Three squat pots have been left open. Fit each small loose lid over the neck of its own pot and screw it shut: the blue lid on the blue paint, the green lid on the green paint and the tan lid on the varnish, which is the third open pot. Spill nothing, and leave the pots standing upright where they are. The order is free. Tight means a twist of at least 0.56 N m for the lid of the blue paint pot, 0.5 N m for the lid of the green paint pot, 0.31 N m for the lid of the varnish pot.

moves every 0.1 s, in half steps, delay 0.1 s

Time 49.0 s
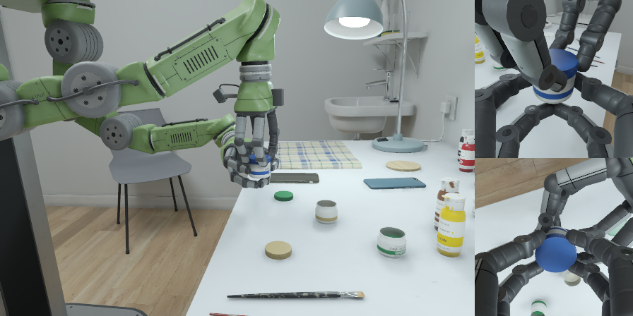C515 R507540415500600500544500590020t519485645i518520645m482522645r482482645e435502409 L507550417529521407405500470033t518523646i518474646m482496645r482505645e414537494

R497498500500550500500i502462479m502459477r502539477e497488500 Le503502500
R497498500499554498500i502462479m502459477r502539477
R497498500500552500500i502462480m502459477r502539477e498490501 Lt500466482i500553465e502504499
R497498500500542500500i502462480m502459477r502539477
R496496498500528500500i502462479m502459476r502539477 Lt500468484i500555463
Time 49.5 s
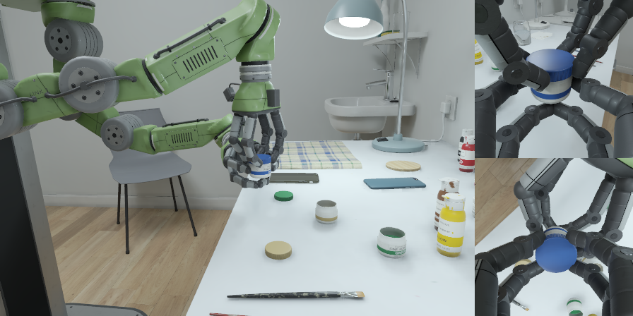C515 R508540415500600500576500565020t518484645i518521645m482523645r482482645e434500409 L507550417528521406404500472033t518521644i518472648m482496645r482505645e414537494

R496498498500516500500i502461479m502458476r502538477
Ri502461479m502458476r502538477 L500500503498496501500
Ri502461479m502458476r502538477 Li500554464
Ri502461479m502458476r502538477
R496498498500506500500i502461479m502458476r502538477
R496498498500514500500i502461479m502458476r502538477
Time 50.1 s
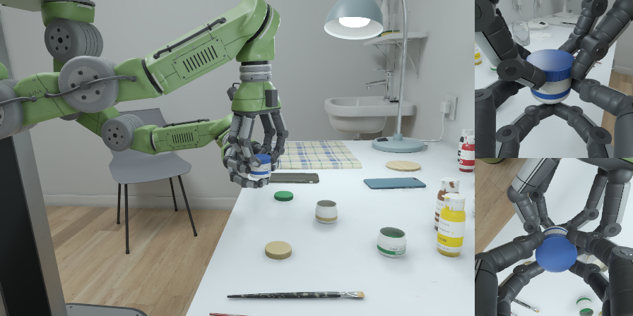C515 R508540415500600501581500559021t518484645i518521645m482523645r482483645e434500409 L507550417527521406404500472032t518520644i518472648m482496645r482505645e415537494

R497498500500520500500i502461479m502458476r502538477 Lt501469485i500555462
R497496500498522501500i502461479m502458476r502538477
R497496500498518501500i502461479m502458476r502538477 Li500554463
R496498498499512498500t500527486i502461479m502458476r502538478
Ri502461479m502458476r502538478
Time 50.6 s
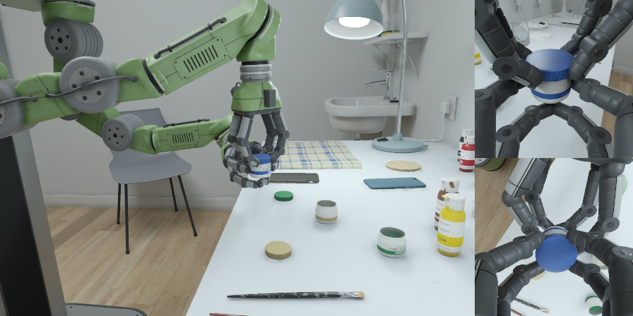C515 R508540415499600500587500550021t518484645i518521645m482523645r482483645e434500409 L507550417527521406404500473032t518520644i518472648m482496645r482505645e415537494

R496498498500506500500i502461479m502458476r502538478
Ri502461479m502458476r502538478 L501498502
Ri502461479m502458476r502538478
Ri502461479m502458476r502538478 Lt500479492i499540480m500532478r500468478
Ri502461479m502458476r502538478 Lt500495498i500511497m500509496r500491496
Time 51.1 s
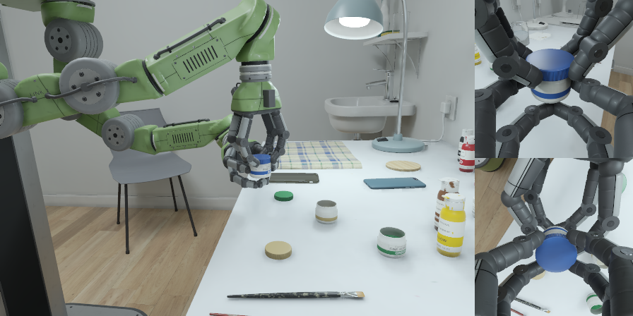C515 R508540415500600500587500549021t518484645i518521645m482523645r482483645e434501409 L507550417527521406404500473033t518520644i518472648m482496645r482505645e415537494

Ri502461479m502458476r502538478 Lt500501500i500499500m500499500r500501500
Ri502461479m502458476r502538478 Lt500501500i500499500m500499500r500501500
Rt499525486i502462479m502459476r502539477 Lt500501500i500498499m500499499r500501499
R497498502i502462479m502459476r502539477 Lt500501500m500499499r500501499
Ri502462479m502459476r502539477 Lt500507501i500495499m500491500r500509500
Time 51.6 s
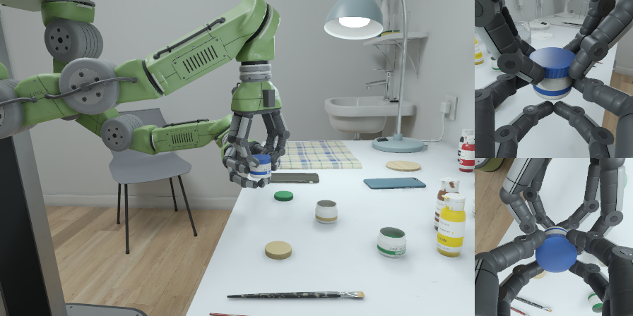C515 R508540414500600500588500547019t519485645i518521645m482523645r482482645e434501409 L507550417528521406404500471038t518524644i518470648m482493645r482507645e414537494

Ri502462479m502459476r502539477 Lt501516502i500490499m500479501r500521501
Ri502462479m502459476r502539477 Lt501519502i500493499m500475501r500524501
Ri502462479m502459476r502539477 Lt501510501i500498499m500481501r500519501
Ri502462479m502459476r502539477 Lt500500501i500503500m500489501
Ri502462479m502459476r502539477 Lt500495500i500504500
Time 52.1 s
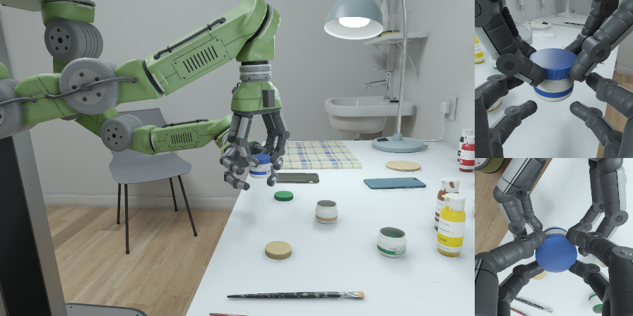C515 R508540415500600500588500547019t519485645i518521645m482523645r482482645e434501409 L507550417529521407405500470064t519542646i518462646m482471646r482529646e414537494

Ri502462479m502459476r502539477 Lt500494500m500498500
Ri502462479m502459476r502539477 Lt500495500
Ri502462479m502459476r502539477
Ri502462479m502459476r502539477
Ri502462479m502459476r502539477 L496498508
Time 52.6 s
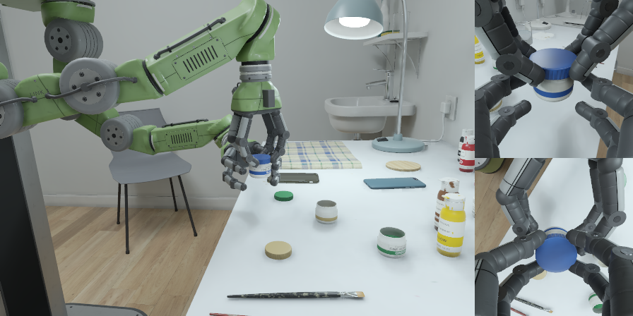C515 R508540415500600500588500547019t519485645i518521645m482523645r482482645e434501409 L507550417529521407405500470053t519534646i518466646m482466646r482533646e414537494

Ri502462479m502459476r502539477 L490498533
Ri502462479m502459476r502539477 L487498563500498500500
Ri502462479m502459476r502539477 L494492590500494500500
R493502500500504500500i502462479m502458476r502539477 L508486602500488500500
R484516499500512500500i502462480m502458476r502539478 L529480604500482500500
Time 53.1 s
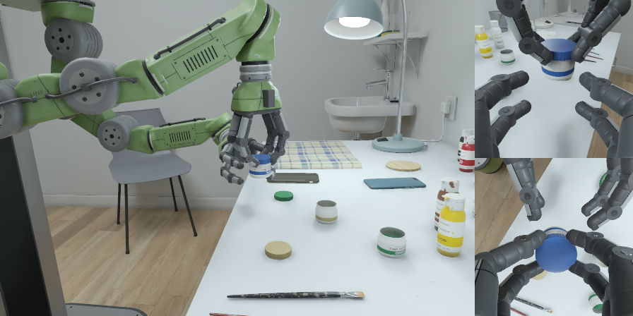C515 R508540415500600500588500547019t519485645i518521645m482523645r482482645e434501409 L506550429531521407405500468052t519534646i518466646m482466646r482533646e410538498

R478534497500520500500i502462480m502458476r502539478 L540478595500480500500
R470552497500528500500i502462480m502458476r502539478 L538482572502484499500
R469564496500528500500i502462480m502459476r502539477 L526486548502488499500
R475570497500522500500i502462480m502459476r502539477 L511492521e504490505
R483568498500514500500t498525487i502462480m502458476r502539477 L502496506
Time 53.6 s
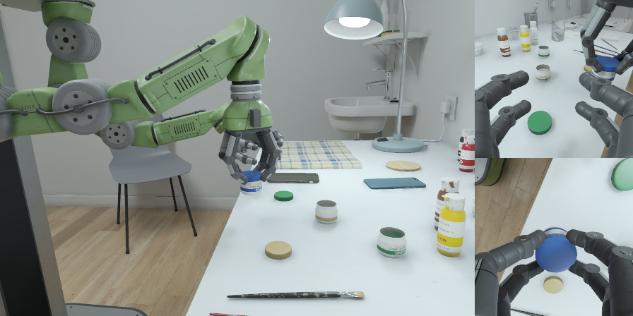C515 R502550415500600500595500530019t519485645i518521645m482522645r482482646e429511409 L514545450544521413411500455052t519534646i518466646m482466646r482533646e410537502

R492554499i502462480m502458476r502539477
R497538500i502462480m502458476r502539477
R500524500i502462480m502458476r502539477 L497498500
R497514500t499517492i502473489m502471487r502527487
R497506500t500504498i500493498m500492498r500507498
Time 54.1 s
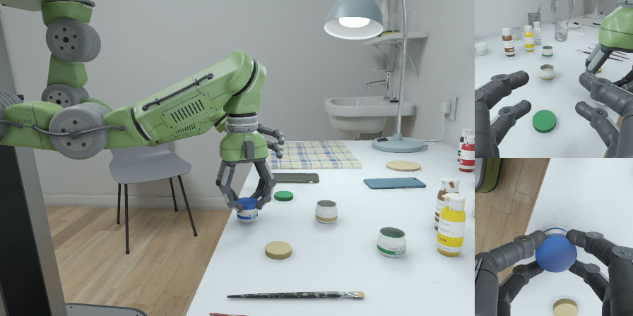C515 R500563414500600500597500524019t519485645i518521645m482523645r482482646e426521408 L515545451545521413411500454052t519534646i518466646m482466646r482533646e410536502

Rt500499500i500501500m500501500r500499500
Rt500499500i500501500m500501500
Rt500499500i500501500m500501500r500499500
Rt500499500i500501500m500502500r500499500
Rt500492500i500506500m500507500r500493500
Rt499487500i500510500m500511500r500489500
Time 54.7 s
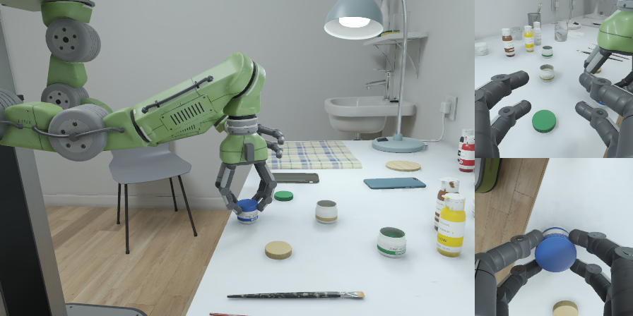C515 R500564414500600500597500524026t519481645i518524646m482525646r482479646e426521408 L515545451545521413411500454052t519534646i518466646m482466646r482533646e410536502

Rt499487501i500510501m500511501
Rt499494501i500504501m500504501r500495501
Ri500500501m500498501
Ri500498500m500495500
hold
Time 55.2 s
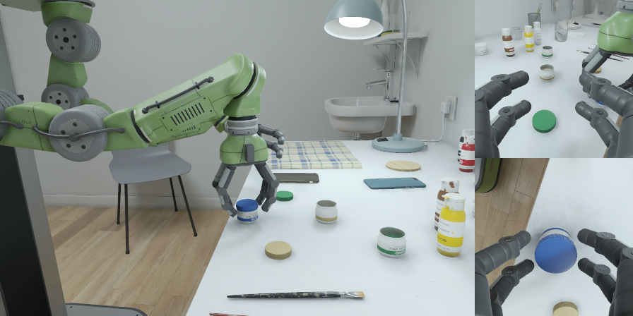C515 R500564414500600500597500524048t518469646i518533647m482535647r482469647e426522408 L515545451545521413411500454052t519534646i518466646m482466646r482533646e410536502

hold
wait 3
L500498500
hold
hold
R497472500t500499500i500501500m500501500r500499499
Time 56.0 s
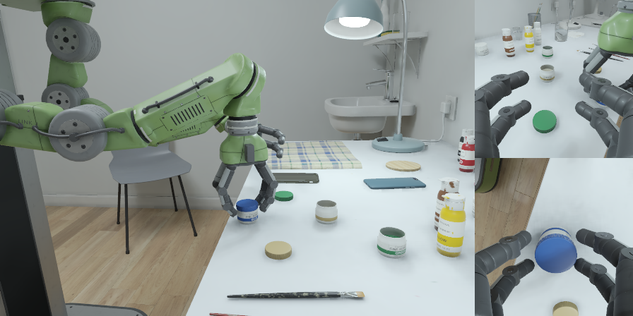C515 R500564414500600500597500524046t518469646i518532647m482531647r482469647e426522408 L515545451545521413411500454052t519534646i518466646m482466646r482533646e410536502

R498448497500494500500t500497500i500502500m500503500r500497499
R502442486500462500500
R508454474500428500500i500502500r500498500 L499498496t500503500i500497500m500497500r500504500
R512472466500408500500 L508500481505496504500t500504500m500496500
R512490463500402500500 L521502461513492507500
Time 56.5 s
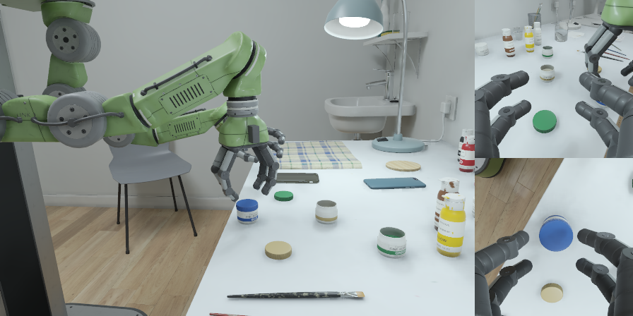C515 R501554412500600500588500548051t518466646i518533647m482533646r482466646e427514407 L515545451545521413411500454053t519534646i518465646m482466646r482534646e410536502

R511500461500398500500 L532504443521490511500
R512504460500398500500 L539506432527486515500
R514504462499398498500 L540506427528484517500
R512504463499398498500 L540506427528484517500
R509504463500400500500 L540504427527486519500
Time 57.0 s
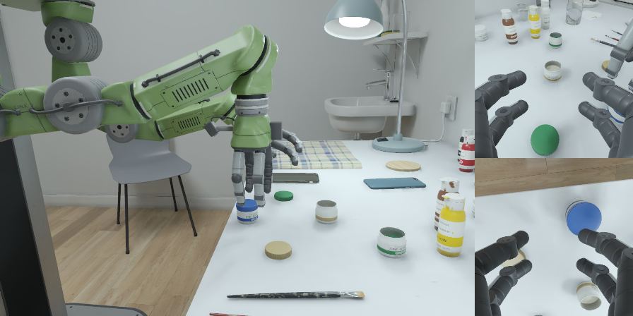C515 R505554402500600500516500599051t518466646i518534647m482534646r482466646e430508403 L524547437549541423416499446059t519538646i518463646m482463646r482537646e417531496

R509504463500400500500e509468483 L541504426527486519500e538472471
R512504463500398500500e512478483 L544506426527484519500
R513504465500398497500e515496483 L542506427526486521500
R512504463499400498500e515500483 L533500442521488517500
R510504464499398498500e515498483 L521502461516490511500
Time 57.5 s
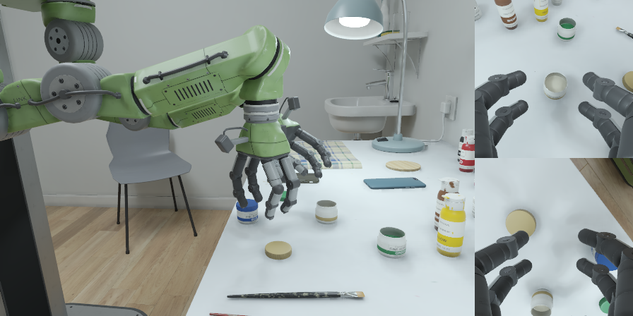C515 R509555392500600500431500573051t518466646i518534647m482534646r482466646e432503399 L535550418548565442423499436059t519538646i518463646m482463646r482537646e434520483

R510502464500398500500 L509500483
R507504467500402500500e517498482 Le510476493
R508500474499422498500e516504485
R504502482499444498500e510508490 L497498502500500500500
R501502492500470500500e506504495
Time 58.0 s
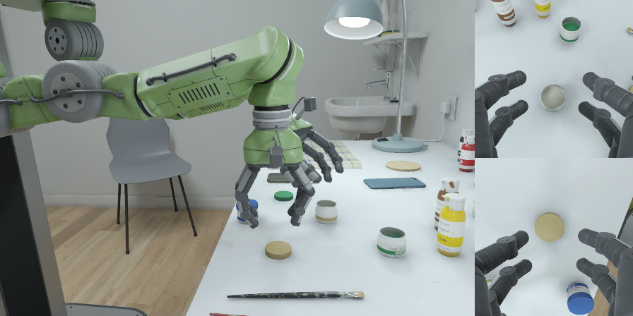C515 R512557383500600500400500496051t518466646i518534647m482534646r482466646e435502394 L539550413547571449426501433059t519538646i518463646m482463646r482537646e439513477

hold
hold
hold
hold
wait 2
R500498503 L497498502
